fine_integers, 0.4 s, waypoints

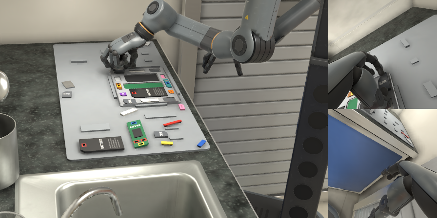R 231 -140 767, 0 0 -100, 98 17 0, 96, tips 17 -13 122, 29 106 123, 6 107 125, -18 107 121. L 501 150 839, 12 -5 -99, -76 -65 -6, 16, tips 17 -23 108, 26 -67 109, 6 -44 63, -13 -42 57. Camera -101 1579 1546, 26 -84 -48, -94 -32 5
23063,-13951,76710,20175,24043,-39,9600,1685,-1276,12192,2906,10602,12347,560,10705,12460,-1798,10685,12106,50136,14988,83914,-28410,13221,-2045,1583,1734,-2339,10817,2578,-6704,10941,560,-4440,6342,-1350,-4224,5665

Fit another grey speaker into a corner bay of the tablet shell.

23065,-13943,76713,20175,24041,-42,9600,1682,-1267,12195,2905,10594,12350,560,10697,12462,-1797,10676,12109,50074,15105,83087,-28723,13364,-2918,88,1795,-2570,10636,2522,-6168,10735,560,-4449,6345,-1329,-4149,5716
